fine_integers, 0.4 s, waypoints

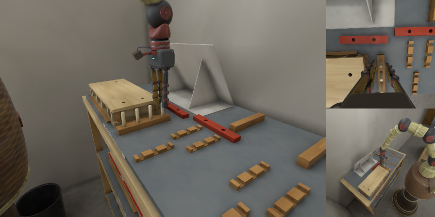R 599 -132 102, 0 1 -100, -23 -97 -1, 28. Base. Camera 184 -571 321, 64 67 -38, 71 -70 -3
59922,-13206,10178,-31145,3667,56,2762,0,0,0

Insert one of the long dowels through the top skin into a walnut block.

59809,-13237,9534,-31147,3670,14,2765,4,3,1
